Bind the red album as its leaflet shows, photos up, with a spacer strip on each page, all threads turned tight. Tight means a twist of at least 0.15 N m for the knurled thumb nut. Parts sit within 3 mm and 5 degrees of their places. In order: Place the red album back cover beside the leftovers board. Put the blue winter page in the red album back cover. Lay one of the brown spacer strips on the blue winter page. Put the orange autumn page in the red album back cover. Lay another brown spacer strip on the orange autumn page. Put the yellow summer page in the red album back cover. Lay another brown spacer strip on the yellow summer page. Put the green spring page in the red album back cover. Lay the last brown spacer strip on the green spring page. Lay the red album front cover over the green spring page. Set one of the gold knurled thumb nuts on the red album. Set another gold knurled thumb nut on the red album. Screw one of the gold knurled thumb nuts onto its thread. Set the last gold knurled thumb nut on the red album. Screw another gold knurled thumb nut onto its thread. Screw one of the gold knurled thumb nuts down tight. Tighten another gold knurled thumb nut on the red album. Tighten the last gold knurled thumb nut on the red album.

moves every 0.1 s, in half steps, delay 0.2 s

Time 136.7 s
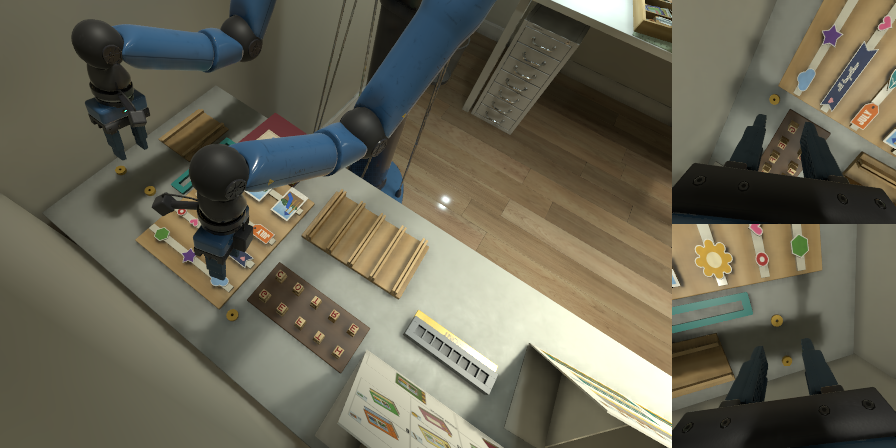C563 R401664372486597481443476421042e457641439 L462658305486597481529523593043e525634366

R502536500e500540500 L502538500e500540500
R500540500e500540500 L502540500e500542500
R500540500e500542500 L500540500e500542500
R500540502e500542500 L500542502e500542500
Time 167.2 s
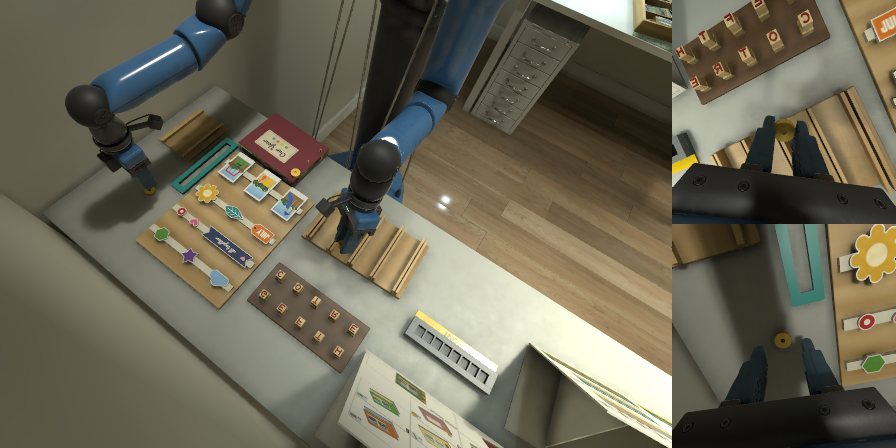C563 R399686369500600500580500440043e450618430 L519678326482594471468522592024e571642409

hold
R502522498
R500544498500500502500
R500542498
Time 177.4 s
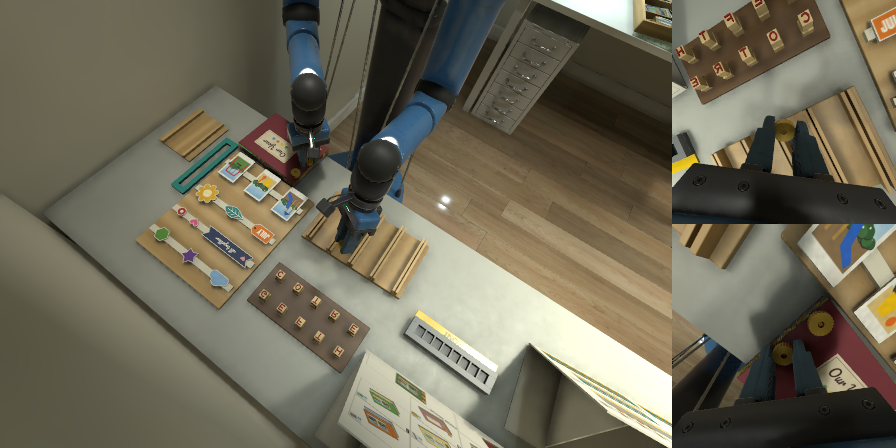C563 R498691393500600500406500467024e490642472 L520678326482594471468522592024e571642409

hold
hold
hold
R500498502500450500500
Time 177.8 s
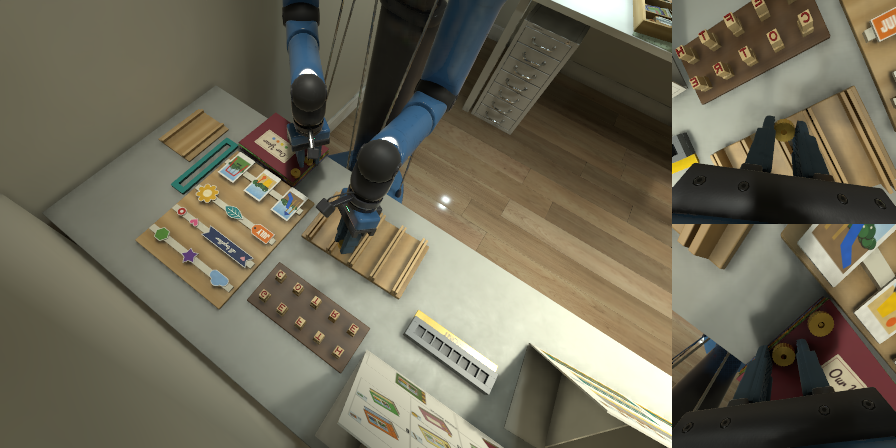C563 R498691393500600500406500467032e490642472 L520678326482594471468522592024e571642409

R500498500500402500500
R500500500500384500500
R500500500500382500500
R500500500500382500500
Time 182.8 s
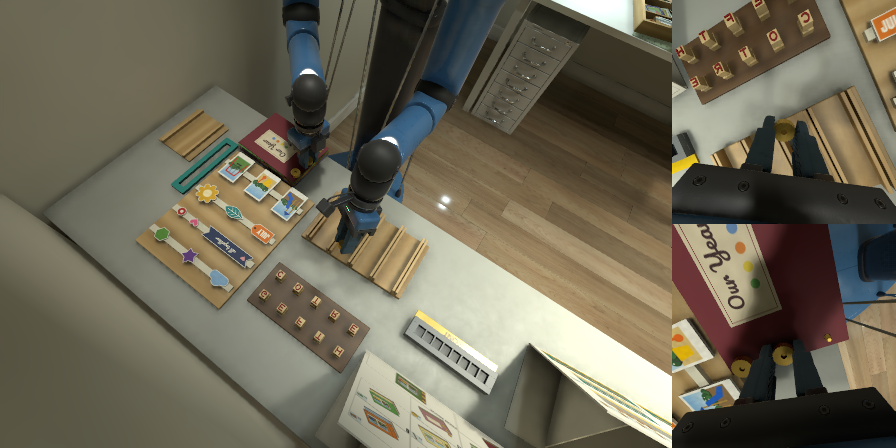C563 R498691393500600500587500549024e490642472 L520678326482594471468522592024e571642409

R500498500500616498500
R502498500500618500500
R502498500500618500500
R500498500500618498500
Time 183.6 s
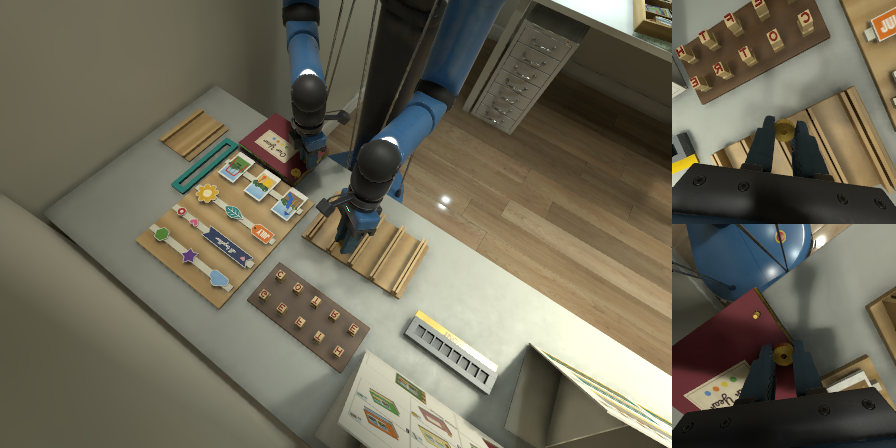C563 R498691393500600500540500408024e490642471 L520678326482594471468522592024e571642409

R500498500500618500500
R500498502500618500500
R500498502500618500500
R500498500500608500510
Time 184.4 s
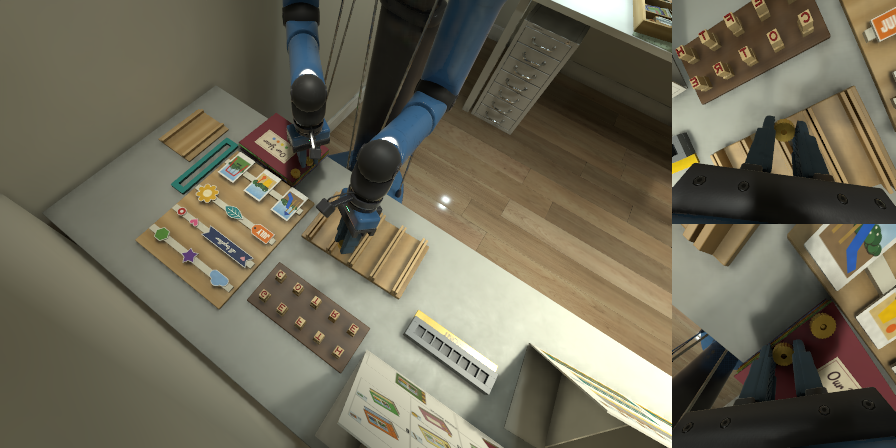C563 R498691393500600500406500465024e490642472 L520678326482594471468522592024e571642409

hold
hold
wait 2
R500500502500456500500
R500500502500410500500
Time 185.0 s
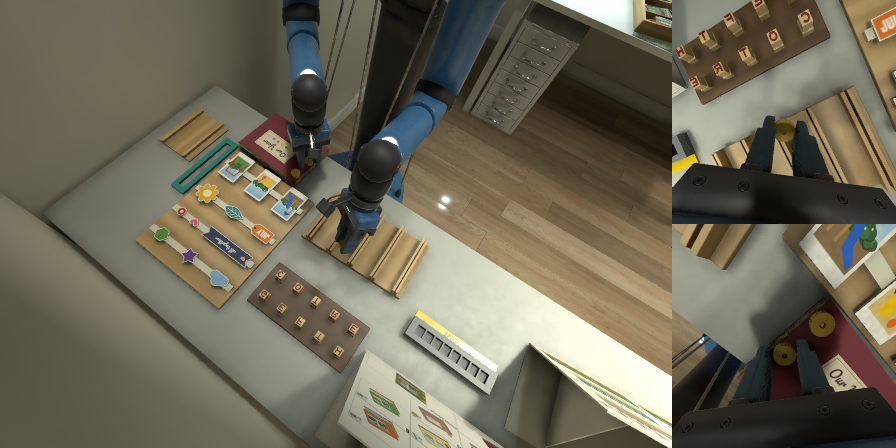C563 R498691393500600500406500467032e490642472 L520678326482594471468522592024e571642409

R498500500500394500500
R498500500500394500500
R500500500500392500500
R500500502500392500500
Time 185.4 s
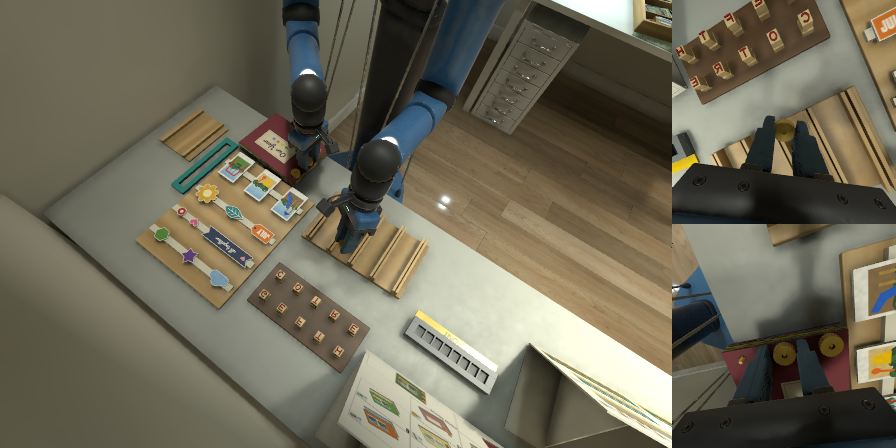C563 R498691393500600500453500412032e490642472 L520678326482594471468522592024e571642409

R500500500500394500500
R500500500500394500500
R500498500500392500500
R500498500500392500500
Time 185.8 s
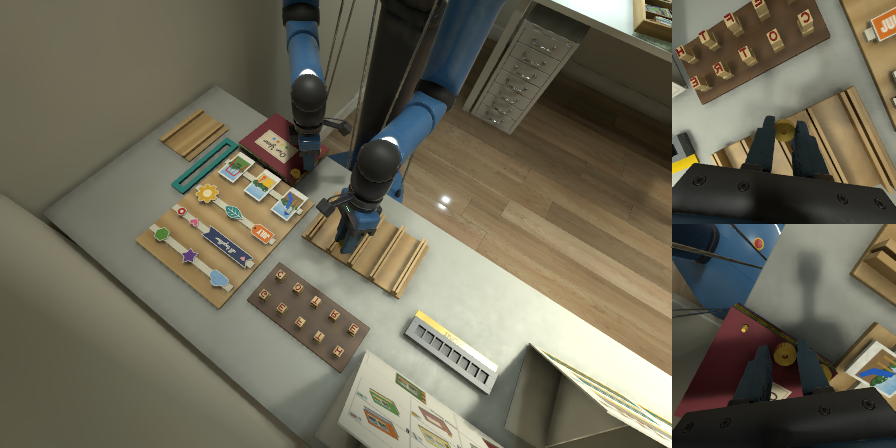C563 R498691393500600500522500402032e490642472 L520678326482594471468522592024e571642409

R500500500500394500500
R500500500500394500500
R500500502500394500500
R500500502500394500500
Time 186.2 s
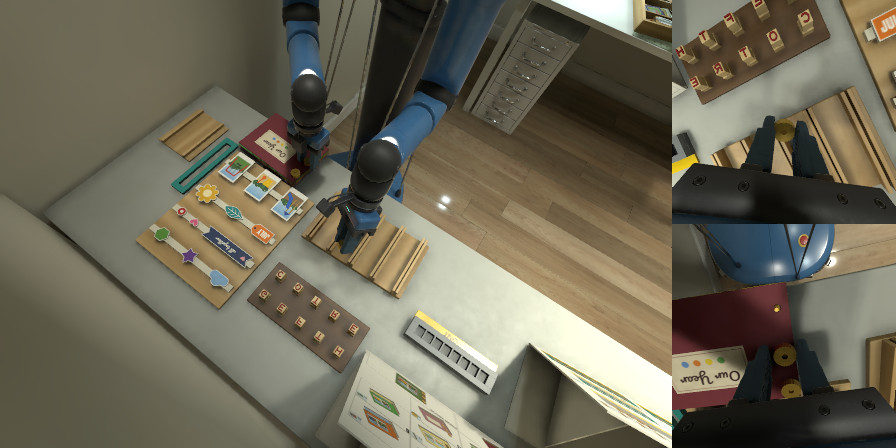C563 R498691393500600500586500449032e490642472 L520678326482594471468522592024e571642409

R500500500500392500500
R500500500500392500500
R500498500500394500500
R500498500500394500500
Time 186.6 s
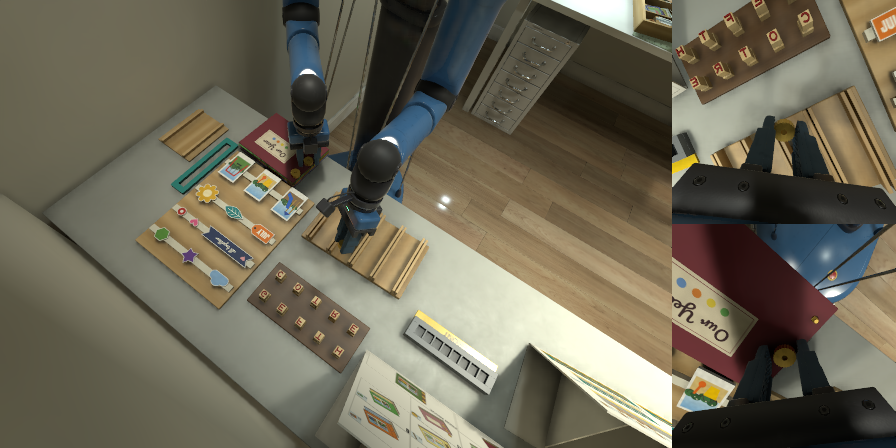C563 R498691393500600500593500537032e490642472 L520678326482594471468522592024e571642409

R500500500500392500500
R500500500500392500500
R500500500500394500500
R500500500500402500468
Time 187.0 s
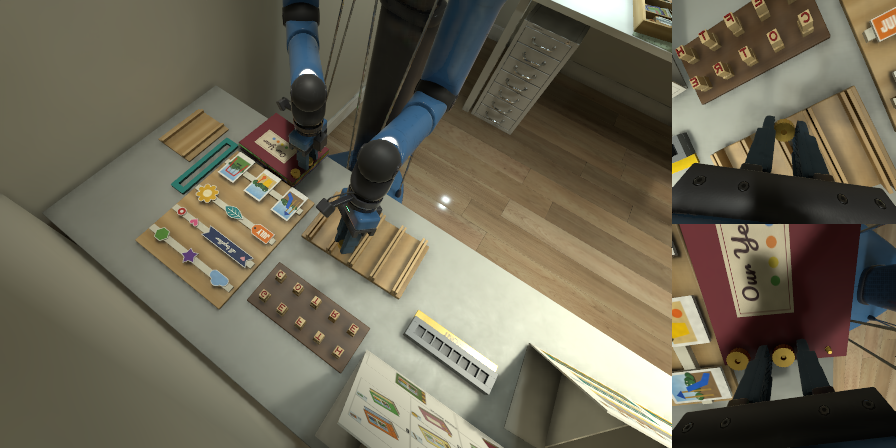C563 R498691393500600500546500589032e490642472 L520678326482594471468522592024e571642409

R502500500500438500500
hold
R500498500
hold
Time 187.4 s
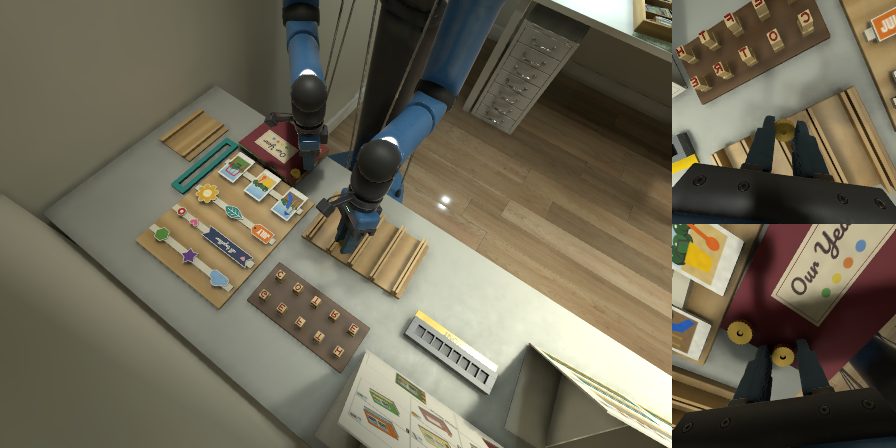C563 R498691393500600500490500600027e490642472 L520678326482594471468522592024e571642409

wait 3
R500498500500550500500
R500498500500600500500
R500498500500616500500
R500498502500616500500
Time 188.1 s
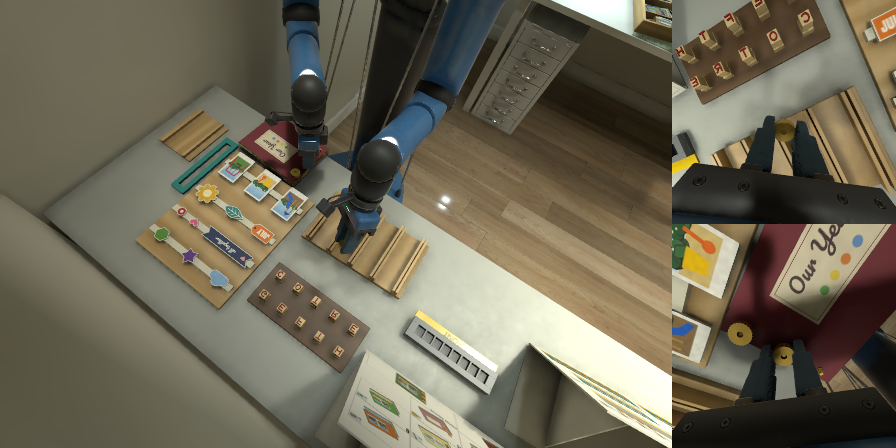C563 R498691393500600500506500600024e490642472 L520678326482594471468522592024e571642409

R500498502500616500500
R500500500500618500500
R500498500500618500500
R500498500500618500500
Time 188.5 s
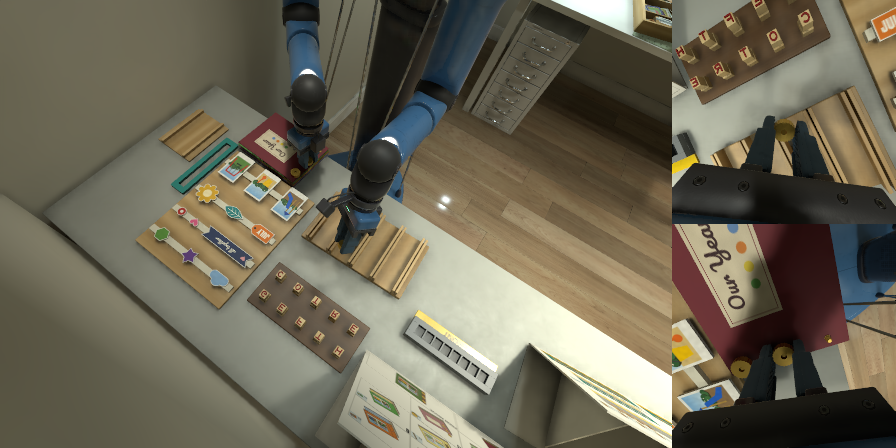C563 R498691393500600500581500559024e490642472 L520678326482594471468522592024e571642409

R500500500500618500500
R500500500500618500500
R500498500500618500500
R500498500500618500500
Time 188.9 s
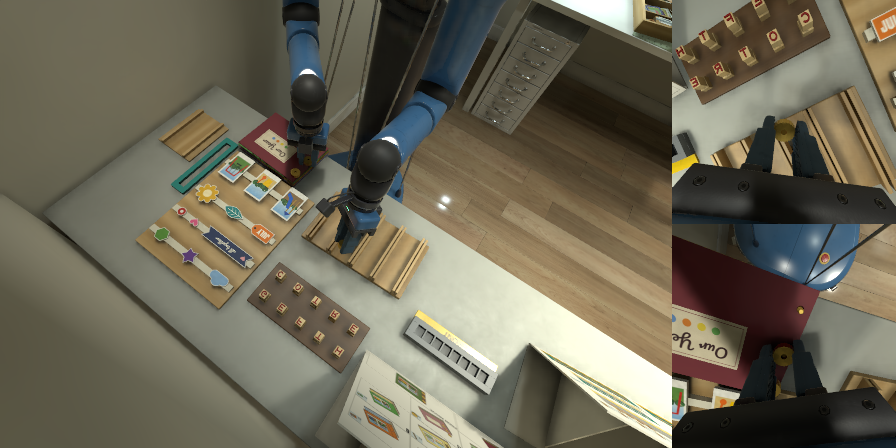C563 R498691393500600500593500463024e490642472 L520678326482594471468522592024e571642409

R500498500500616500500
R500498500500616500500
R500500500500618500500
R502500500500618500500
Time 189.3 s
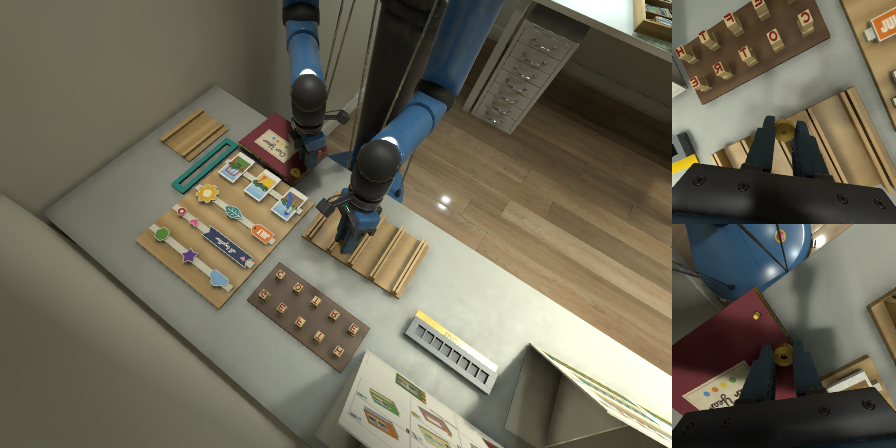C563 R498691393500600500541500409024e490642472 L520678326482594471468522592024e571642409

R502498500500618500500
R500498500500618498500
R500498500500618498500
R500500500500610500510
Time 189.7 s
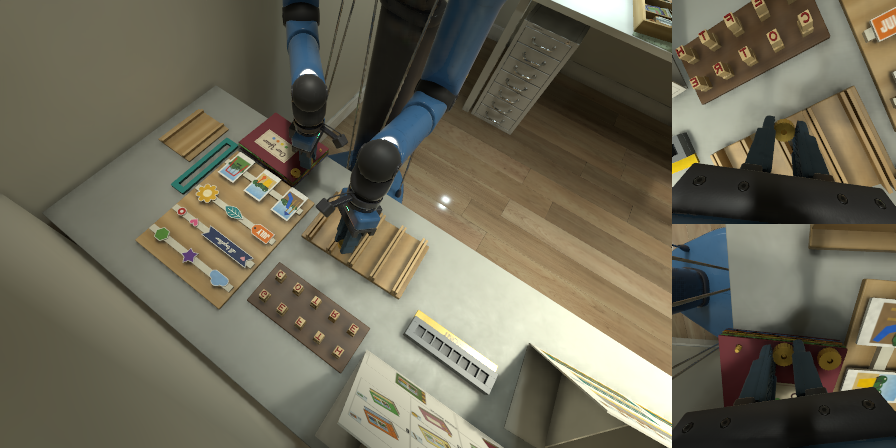C563 R498691393500600500445500417024e490642472 L519678326482594471468522592024e571642409

R500500502500568500508
R500498502500524500500
hold
hold
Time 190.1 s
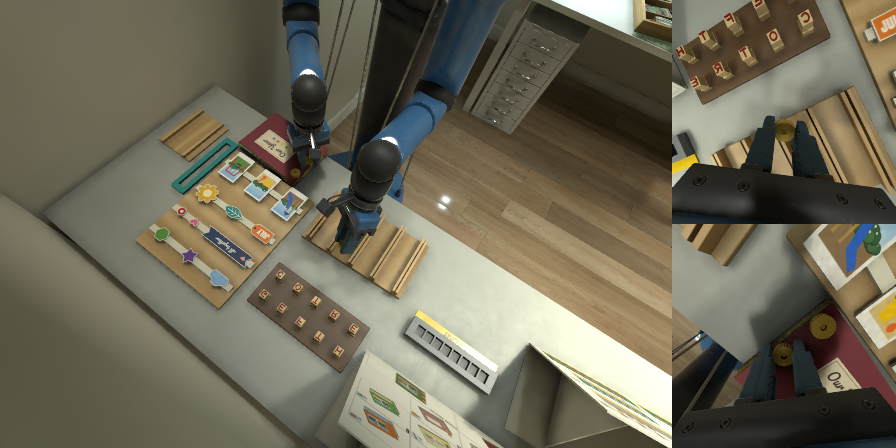C563 R498691393500600500406500465024e490642472 L520678326482594471468522592024e571642409

hold
hold
hold
R500478500500500500510 L491498527503504496500
R492456497498502500500 L484498558508510491500
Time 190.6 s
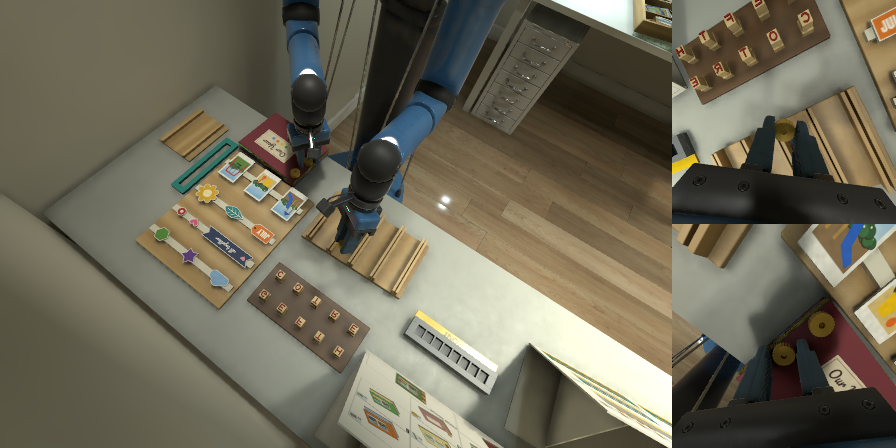C563 R498691393500600500406500467032e490642472 L520678326482594471468522592024e571642409

R463448494489502502500 L484502586510514487500
R428454492483504505500 L486508607513516484500
R400472490483506507500 L487508617512518486500
R381488484484506510500 L488506622512520488500
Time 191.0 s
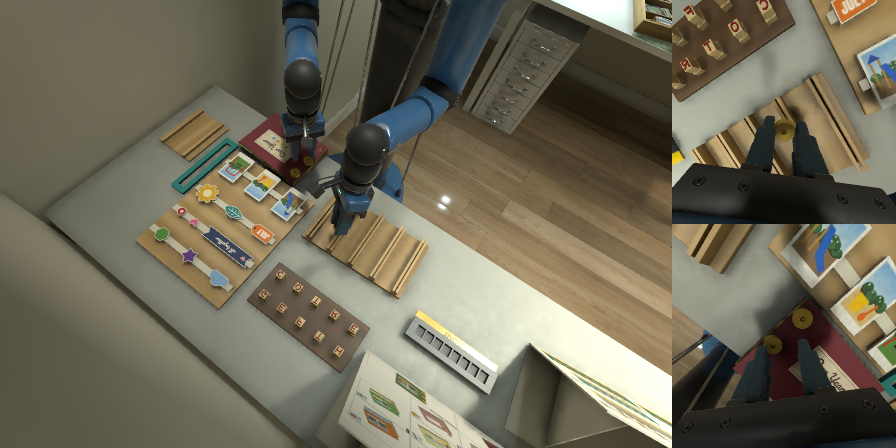C563 R492682392499600494405497468041e490642472 L517678340487597477477519595024e574642411

R377490482484506510500 L490504620512520490500
R378484480484506510500 L488502620511520494500
R380478480484506510500 L488500620513522496500
R388478479482504509500 L490498622515522494500
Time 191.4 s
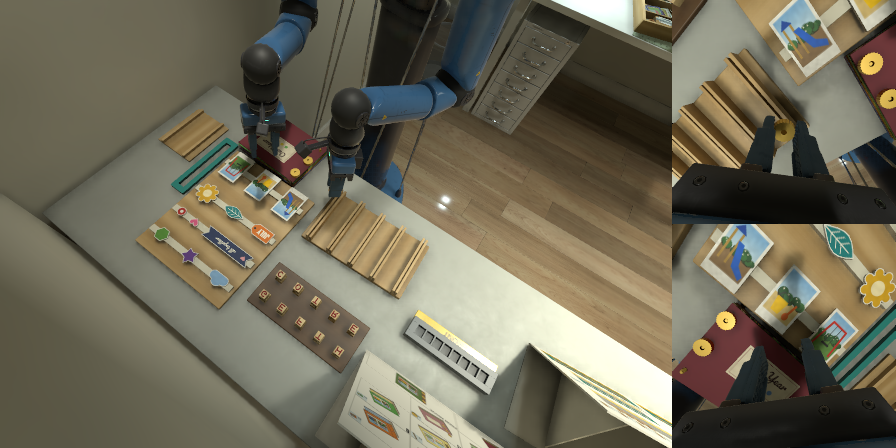C563 R463678388492598481404487474042e488642473 L513679370494599487494512599024e585640415

R415496484484504510500 L495502619515522494500
R447514491489504508500 L498508611513522494500
R474514496493502505500 L500518583510518491500
L502526551507512493500
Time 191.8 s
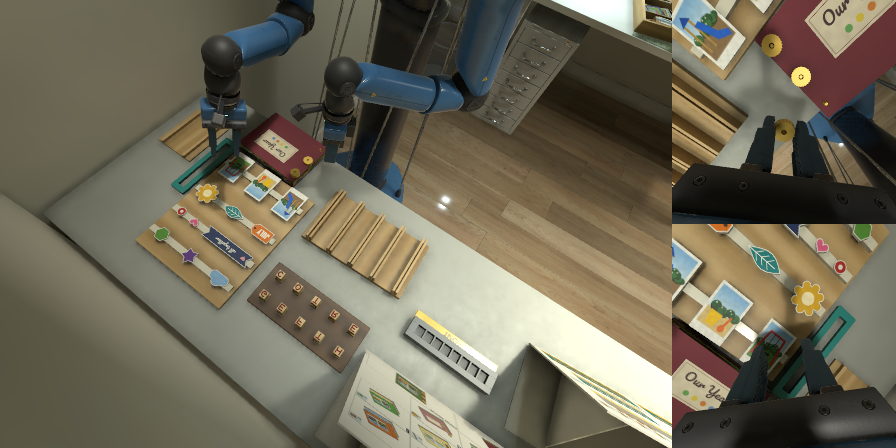C563 R445677384486595471405479479042e486642471 L512680395497600497511504599024e591640409

L500520522505506497500
hold
hold
hold
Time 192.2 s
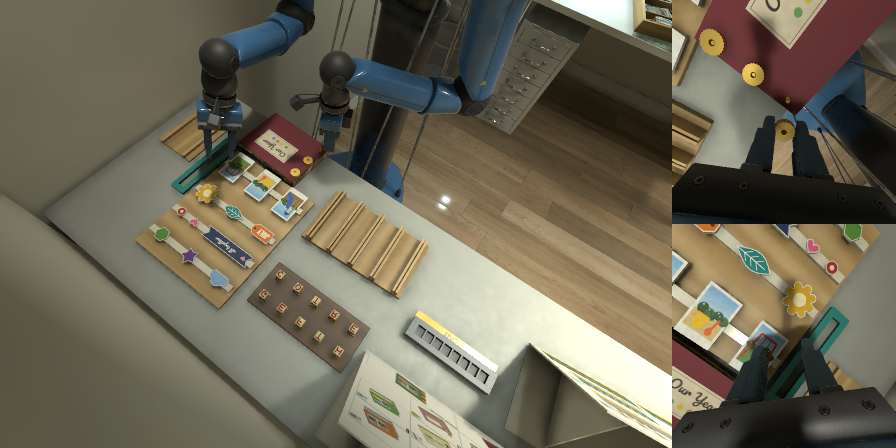C563 R444678384485594470405478479042e486642472 L512684402500600500517500598024e590640407

L477508506500502500500
L458516509500504500500
L466520507500504500500
L485518504
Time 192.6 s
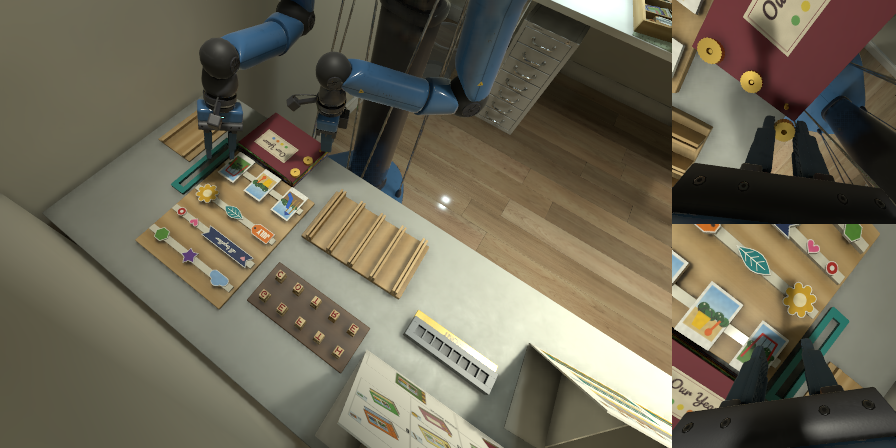C563 R444678384485594470405478479042e486642472 L509685402500600500518500598024e589640407

L496512501
hold
hold
hold
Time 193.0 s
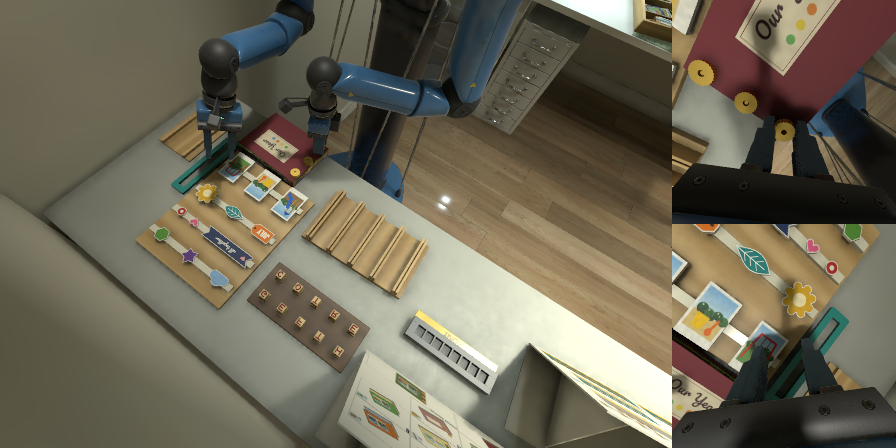C563 R444678384485594470405478479042e486642472 L506688403500600500519500598024e585641407

hold
hold
L502500498
L502504498
L502508500
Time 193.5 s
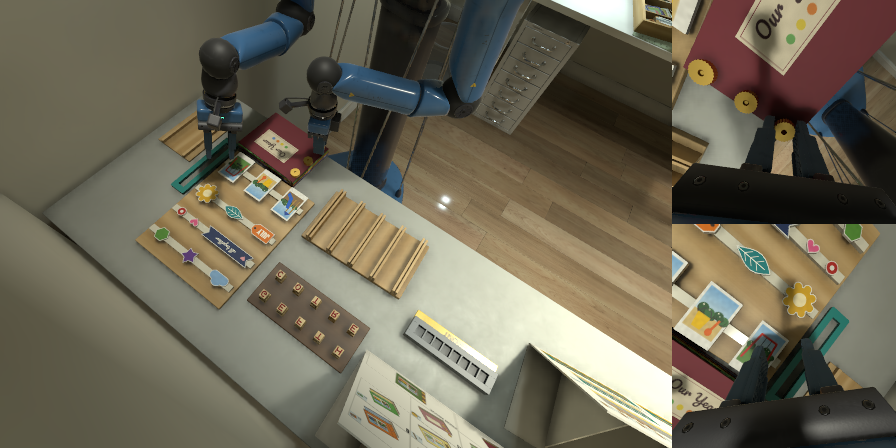C563 R444678384485594470405478479042e486642472 L505688403500600500519500598024e585641407

L500510500
L500508500
L500504500
hold
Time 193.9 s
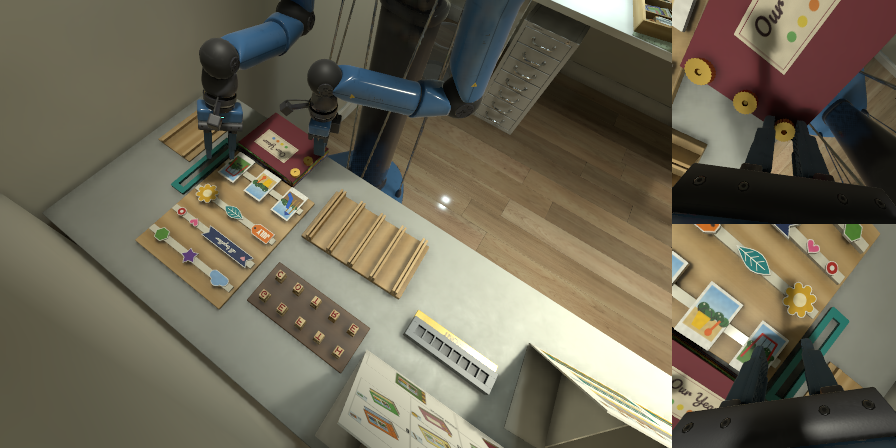C563 R444678384485594470405478479042e486642472 L506690403500600500519500598024e585641407

hold
L500502500500550500500
L500502500500600500500
L500502500500616500500
L500502500500618500500
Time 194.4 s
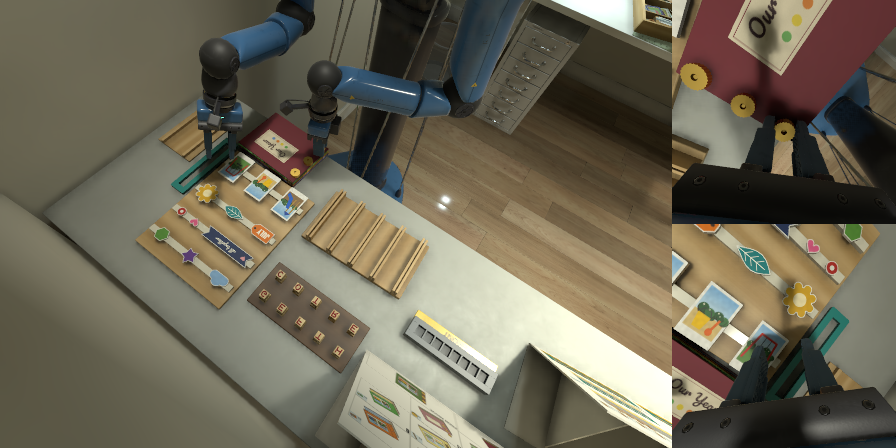C563 R444678384485594470405478479042e486642472 L506690403500600500544500590024e585641407

L500502500500618500500
L500502500500618500500
L500502500500618500500
L500502500500618500500
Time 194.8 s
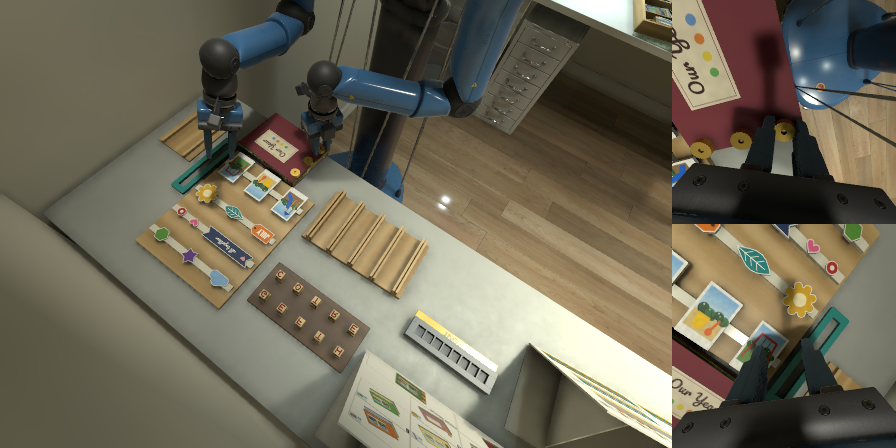C563 R444678384485594470405478479042e486642472 L506690403500600500594500534024e585641407

L500502500500618500500
L500502500500620500500
L500502500500620500500
L500502500500618500500
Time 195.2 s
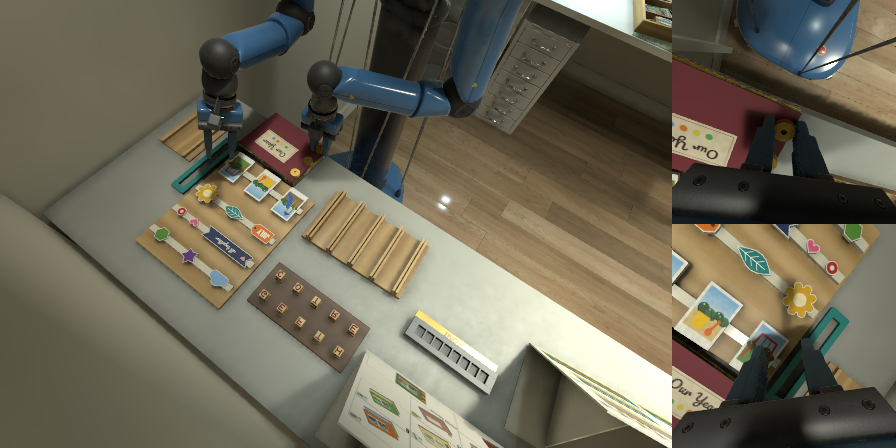C563 R444678384485594470405478479042e486642472 L506690403500600500586500448024e585641407

L500502500500618500500
L500502500500618500500
L500502500500618500500
L500502500500618500500
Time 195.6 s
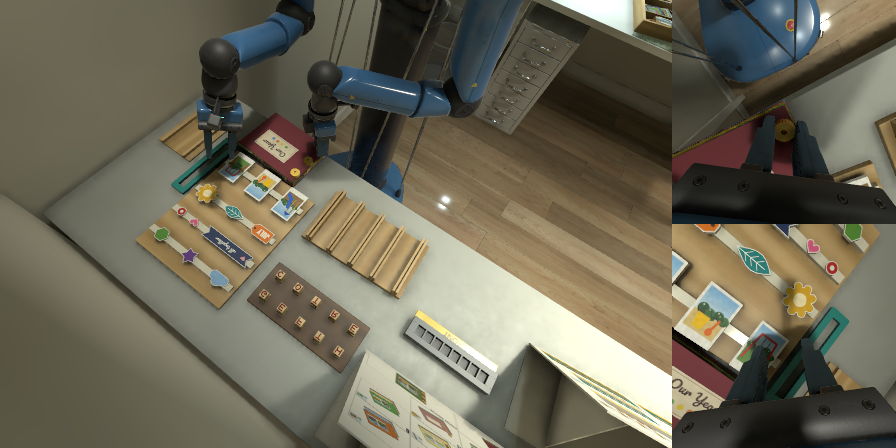C563 R444678384485594470405478479042e486642472 L506690403500600500502500400024e585641407

L500502502500618500500
L500502502500620500500
L500502500500620500500
R500500500 L500502500500618500500
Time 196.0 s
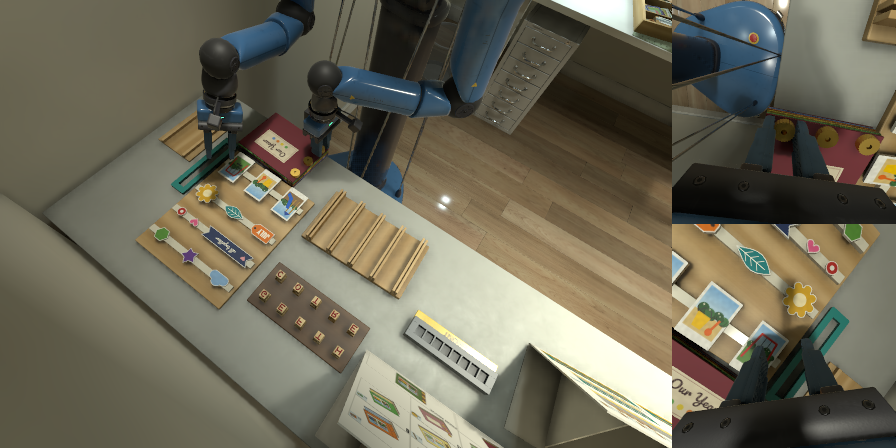C563 R444678384485594470405478479042e486642472 L506691403500600500424500435024e585641407

L500502500500618500500
L500502500500618500500
L500502500500618500500
L500502500500618500500
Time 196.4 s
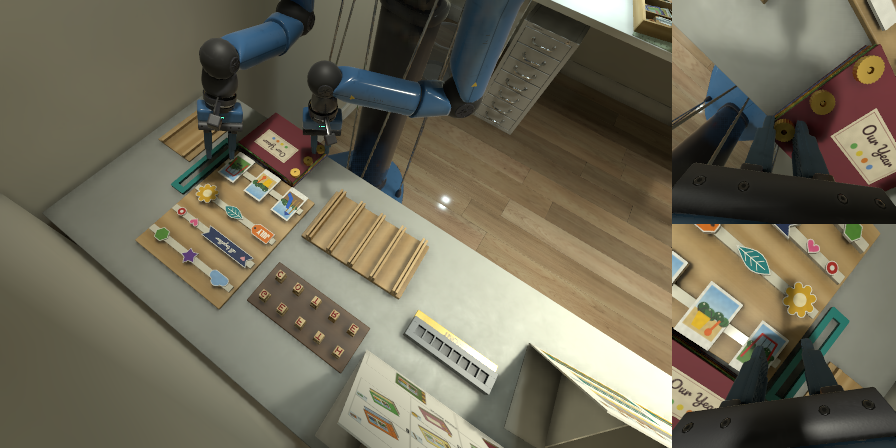C563 R444678384485594470405478479042e486642472 L506691403500600500400500508024e585641407

L500502500500618500500
L500502500500612500510
L500502500500570500508
L500502500500526500500
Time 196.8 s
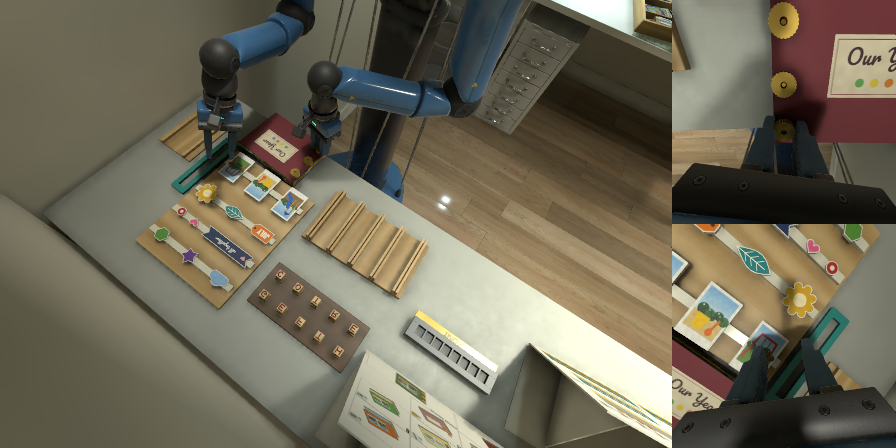C563 R444678384485594470405478479042e486642472 L506691403500600500443500582024e585641407

hold
hold
hold
hold
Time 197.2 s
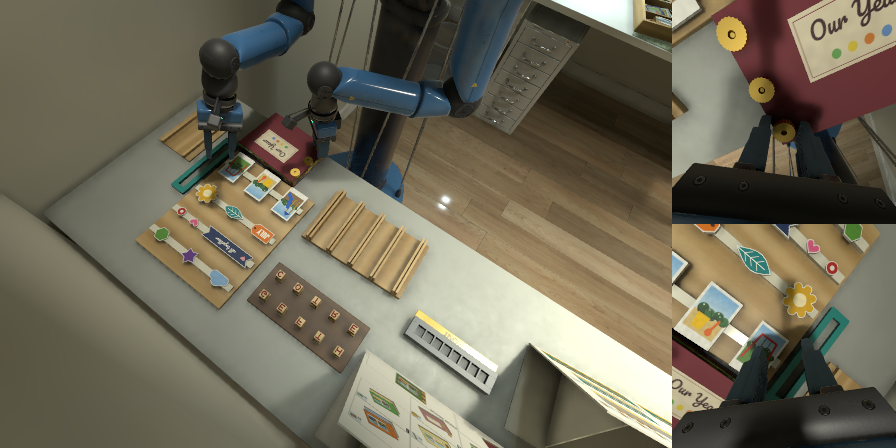C563 R444678384485594470405478479042e486642472 L506691403500600500472500596032e585641407

hold
L500500500500450500500
L500500500500400500500
L500500500500384500500
L500500502500384500500
L502500502500384500500
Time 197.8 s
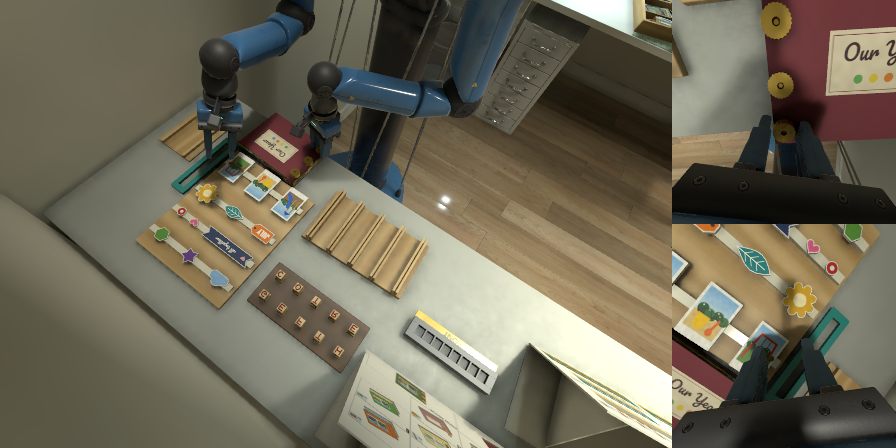C563 R444678384485594470405478479042e486642472 L506691403500600500431500572032e585641407

L502500500500382500500
L500500500500382500500
L500500500500382498500
L500498500500382498500
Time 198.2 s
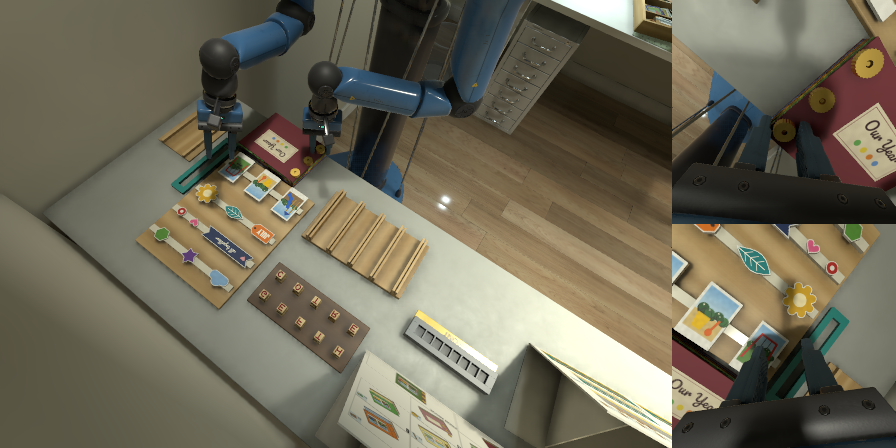C563 R444678384485594470405478479042e486642472 L506691403500600500402500480032e585641407

L500498500500382500500
L500500500500384500500
L500500500500384500500
L500500500500382500500
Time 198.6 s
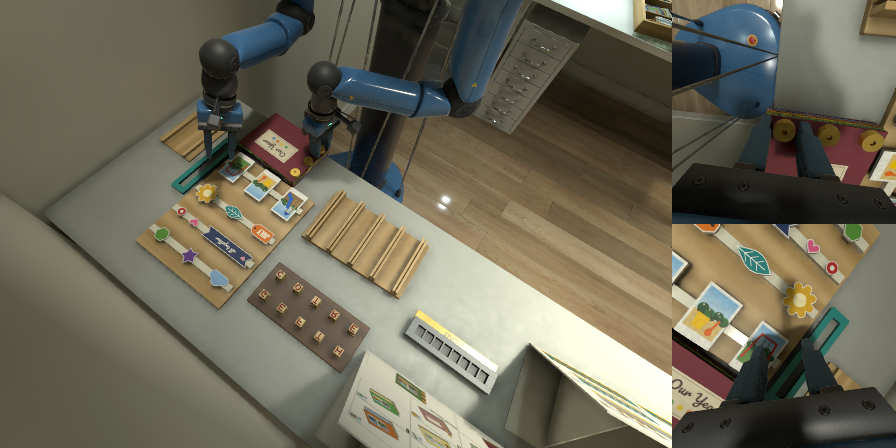C563 R444678384485594470405478479042e486642472 L506691403500600500444500417032e585641407

L500500500500382500500
L500500500500382500500
L500500500500382500500
L500500500500384500500
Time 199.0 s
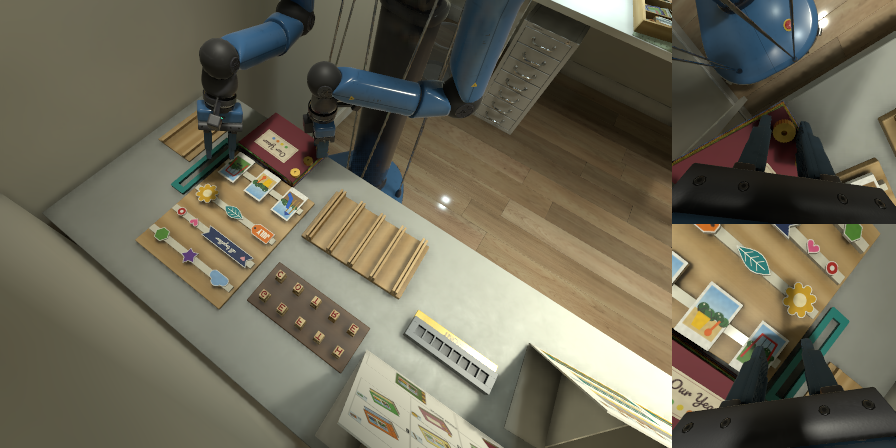C563 R444678384485594470405478479042e486642472 L506691403500600500530500405032e585641407

L500500500500384500500
L500498500500382500500
L500498500500382500500
L500500500500382500500
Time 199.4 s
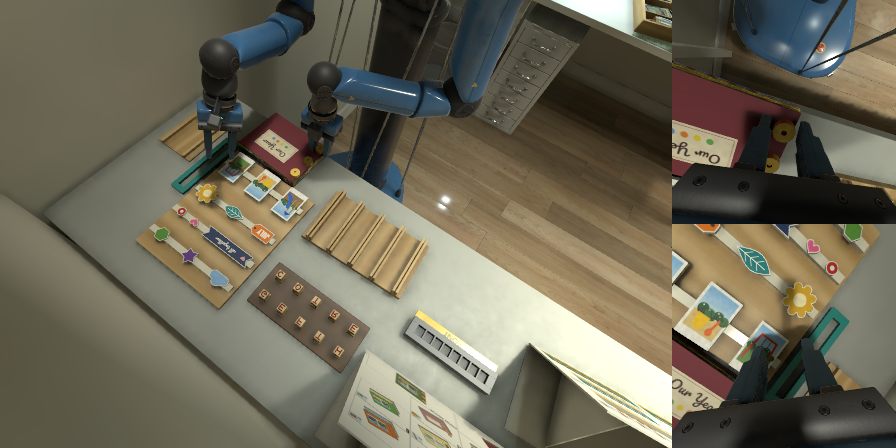C563 R444678384485594470405478479042e486642472 L506691403500600500596500474032e585641407

L500500500500382500500
L500500502500384500500
L500500502500384500500
L500500500500382500500
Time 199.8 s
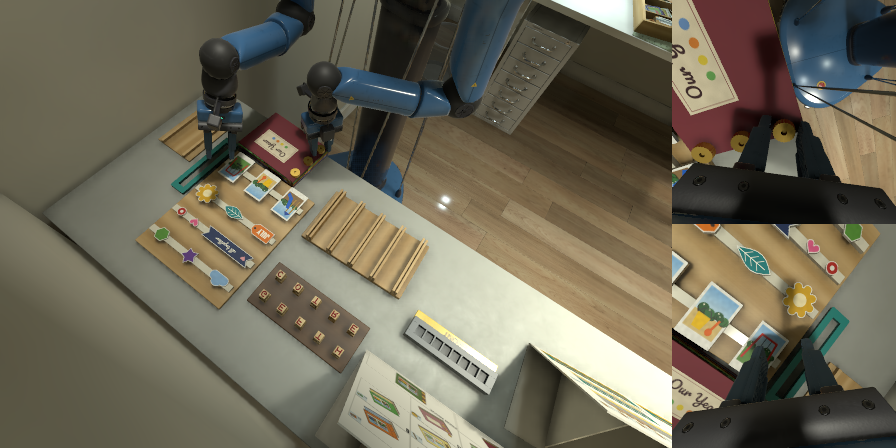C563 R444678384485594470405478479042e486642472 L506691403500600500587500549032e585641407

L500498500500390500468
L500498500500432500500
hold
hold
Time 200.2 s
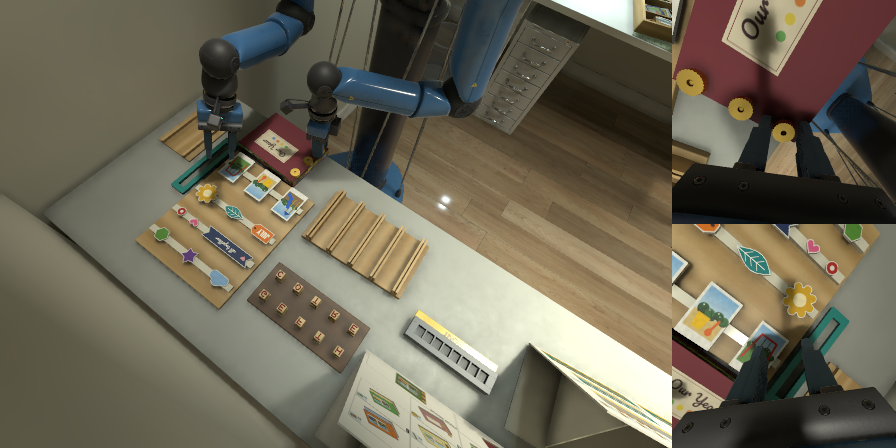C563 R444678384485594470405478479042e486642472 L506691403500600500524500597032e585641407

hold
hold
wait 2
L500500500500548500500
L500500500500598500500
